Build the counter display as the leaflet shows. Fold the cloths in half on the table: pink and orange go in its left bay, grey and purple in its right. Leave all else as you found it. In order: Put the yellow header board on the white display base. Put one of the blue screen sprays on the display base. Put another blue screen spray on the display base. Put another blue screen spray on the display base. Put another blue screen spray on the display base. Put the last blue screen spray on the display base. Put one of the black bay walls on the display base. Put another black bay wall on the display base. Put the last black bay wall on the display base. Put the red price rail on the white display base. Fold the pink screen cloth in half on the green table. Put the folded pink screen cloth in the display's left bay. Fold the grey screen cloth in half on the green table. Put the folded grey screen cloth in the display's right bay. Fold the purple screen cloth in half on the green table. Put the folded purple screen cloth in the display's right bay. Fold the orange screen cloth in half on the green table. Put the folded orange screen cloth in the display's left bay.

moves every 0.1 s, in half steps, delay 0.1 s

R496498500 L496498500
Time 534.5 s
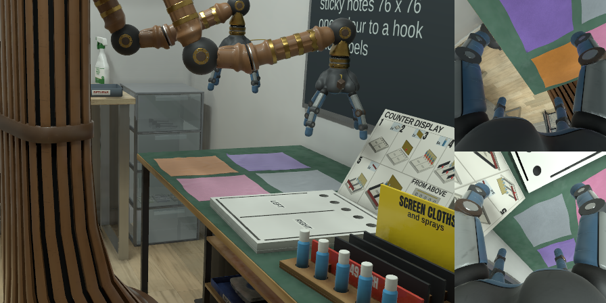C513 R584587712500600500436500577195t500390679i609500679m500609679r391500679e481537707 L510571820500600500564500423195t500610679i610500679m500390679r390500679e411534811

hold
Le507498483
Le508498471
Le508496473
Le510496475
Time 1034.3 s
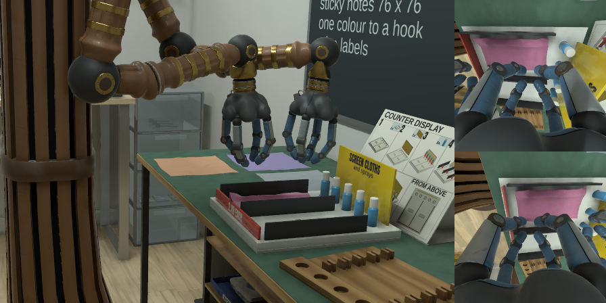C513 R519598653511599504590491456030t500475679i525500679m500525678r475500679e430542586 L558599667489599496542508590030t500525679i525500679m500475679r475500679e466534699

L498498500
Rt500499500i501500500m500501501r498500500 Lt500501500i502500500m500499500r499500500
R496500504500498500500t500493500i507500500m500507501r493500500 L496498506t500507500i507500500m500493500r493500500
R493498512500496500500t500488500i512500500m500512500r488500500 L493498516500498500500t500512500i513500500m500488500r488500500
R491496519500494500500t500485500i516500500m500515500r484500500 L488496527500494500500t500515500i516500500m500484500r484500500
R490496525500492500500 L485496537500490500500
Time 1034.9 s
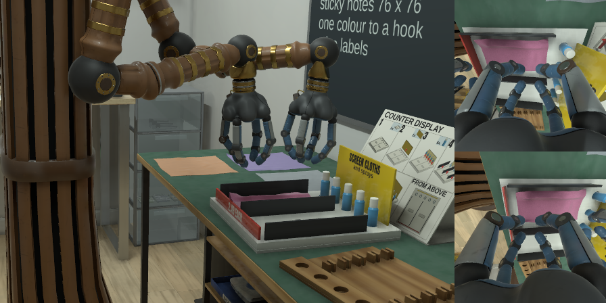C513 R518598654511599504590491458042t500468679i530500679m500531679r470500679e430542586 L558599668489599496542508590042t500532679i531500678m500470679r469500679e465534700

R489496533500488498500 L480496549500488500500
R489496539500484498500 L478496558500486500500
R489496545500482500500 L475496568500482500500
R490496549500478500500 L472496578500478502500
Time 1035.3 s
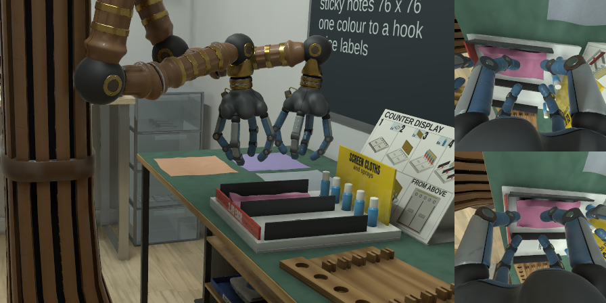C513 R517598661512599505594491466063t500458679i542500679m500541679r458500679e433543587 L554598679490599495534509594064t500542679i542500679m500458679r458500679e460537703

R494496552502474500500 L472498584500474500500
R498498554502472500500 L472500584500472500500
R502500552500470500500 L474500582500472502500
R508500551500470500500 L476500580502470502500
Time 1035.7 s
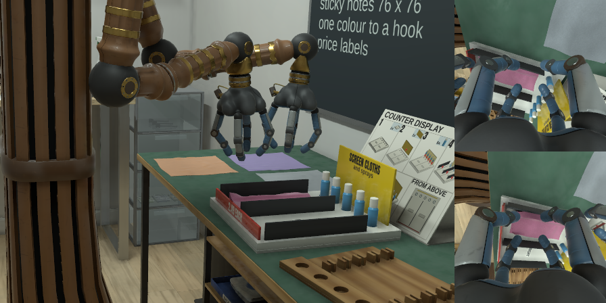C513 R516597673510599507598491484064t500458679i542500679m500542679r458500679e441544590 L549598697491599492515509598065t500542679i542500679m500458679r458500679e451540707

R512500549502470500500 L478502577502470502500
R516502547502470500500 L480502573500470500500
R520502548502470500500 L483502571500470500500
R523502546502470500500 L483502567500470502500
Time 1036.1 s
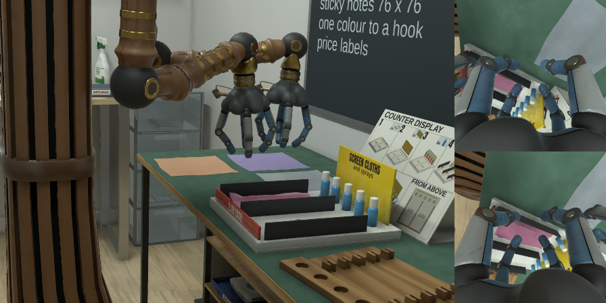C513 R519598684509599509599491508064t500458679i542500679m500542679r458500679e452545595 L544598714492599490491510599065t500542679i542500679m500458679r458500679e447541710

R525502544502470500500 L487502561500470502500
R527502542504470500500 L489504559502470500500
R531502540504470500500 L490504553502470500500
R533504539502470500500 L492504552500470500500
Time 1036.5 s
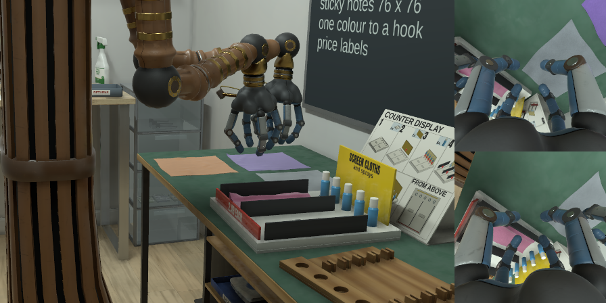C513 R525599694506599512595491531064t500458679i542500679m500542679r458500679e463545600 L542599729494599488468510594065t500542679i542500679m500458679r458500679e445541712

R535504537502468498500 L494504548500470500500
R537504535504470498500 L497504544500470500500
R541504535504470500500 L501504542498470500500
R543506535502470500500 L503506540498470500500
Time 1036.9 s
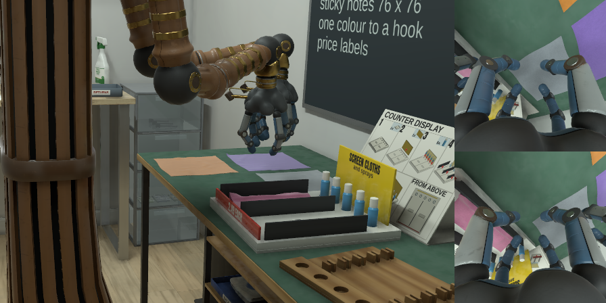C513 R533600703504599514585490552064t500458679i542500679m500542679r458500679e474543606 L541600740497599486447510584065t500542679i542500679m500458679r458500679e445541714

R545506538504470500500 L505506537498470500500
R549506538504470500500 L507508537498470500500
R553508536504470500500 L513508537500470500500
R557510538504470498500 L518510533500470500500e528490506
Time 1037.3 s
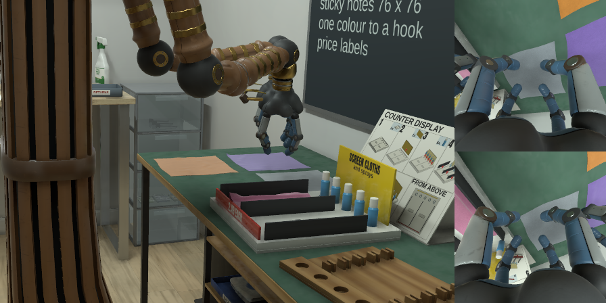C513 R544602712499599516570489571064t500458679i542500679m500542679r458500679e488540613 L543602749501599483429512569065t500542679i542500679m500458679r458500679e448540717

R565512539502472498500 L526512532500470500500
R571514537502474500500 L534514529500472500500
R570514533502478500500 L538516527500478498500
R562514529502484500500 L538516523502484498500
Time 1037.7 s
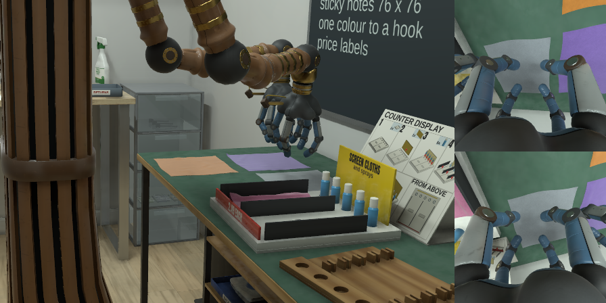C513 R558606721496599516552489585064t500458679i542500679m500542679r458500679e503531623 L549606757504598483415512551065t500542679i543500679m500458679r458500679e455538719

R550512522502488498500 L535514519502488500500
R541510515502492498500 L529510512502492500500
R529508510502496498500 L523506508502494498500
R520504505502498498500 L518504505
